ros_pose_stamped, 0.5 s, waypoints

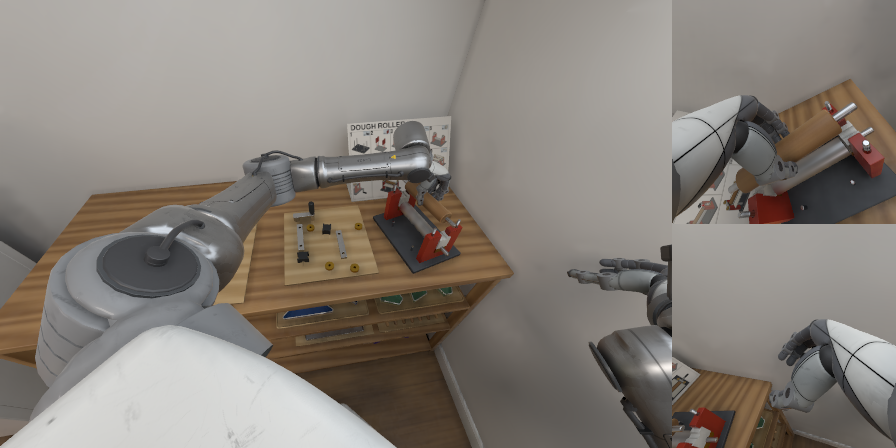R 588 -187 307, 50 50 -70, 70 -71 -1, 50, tips 13 18 134, 25 84 135, 6 84 136, -11 84 132. L 748 153 185, -1 0 -100, -85 52 1, 34, tips 14 -24 134, 25 -75 135, 6 -75 136, -12 -74 132. Base. Head 36 47. Camera 122 46 689, 55 40 -73, 59 -81 0
right_pose: {position: {x: 0.5880, y: -0.1873, z: 0.3071}, orientation: {x: -0.854, y: -0.350, z: -0.354, w: 0.150}}
right_gripper: {position: 0.0497}
right_thumb: {thumb_x: 0.0132, thumb_y: 0.0179, thumb_z: 0.1338}
right_index: {index_x: 0.0251, index_y: 0.0837, index_z: 0.1355}
right_middle: {middle_x: 0.0064, middle_y: 0.0839, middle_z: 0.1356}
right_ring: {ring_x: -0.0111, ring_y: 0.0844, ring_z: 0.1316}
left_pose: {position: {x: 0.7480, y: 0.1529, z: 0.1849}, orientation: {x: 0.490, y: -0.872, z: -0.003, w: 0.004}}
left_gripper: {position: 0.0341}
left_thumb: {thumb_x: 0.0143, thumb_y: -0.0244, thumb_z: 0.1340}
left_index: {index_x: 0.0249, index_y: -0.0745, index_z: 0.1354}
left_middle: {middle_x: 0.0065, middle_y: -0.0749, middle_z: 0.1355}
left_ring: {ring_x: -0.0118, ring_y: -0.0744, ring_z: 0.1315}
base: {forward: 0.0000, left: 0.0000, turn_left: 0.000}
head: {pan: 0.630, tilt: 0.819}

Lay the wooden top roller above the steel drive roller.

right_pose: {position: {x: 0.5873, y: -0.1869, z: 0.3076}, orientation: {x: -0.854, y: -0.350, z: -0.354, w: 0.149}}
right_gripper: {position: 0.0495}
right_thumb: {thumb_x: 0.0134, thumb_y: 0.0178, thumb_z: 0.1338}
right_index: {index_x: 0.0253, index_y: 0.0832, index_z: 0.1355}
right_middle: {middle_x: 0.0064, middle_y: 0.0840, middle_z: 0.1356}
right_ring: {ring_x: -0.0112, ring_y: 0.0843, ring_z: 0.1316}
left_pose: {position: {x: 0.7489, y: 0.1552, z: 0.1689}, orientation: {x: 0.494, y: -0.870, z: 0.001, w: 0.000}}
left_gripper: {position: 0.0192}
left_thumb: {thumb_x: 0.0143, thumb_y: -0.0534, thumb_z: 0.1250}
left_index: {index_x: 0.0231, index_y: -0.0603, index_z: 0.1313}
left_middle: {middle_x: 0.0062, middle_y: -0.0655, middle_z: 0.1332}
left_ring: {ring_x: -0.0116, ring_y: -0.0698, ring_z: 0.1300}
head: {pan: 0.628, tilt: 0.819}
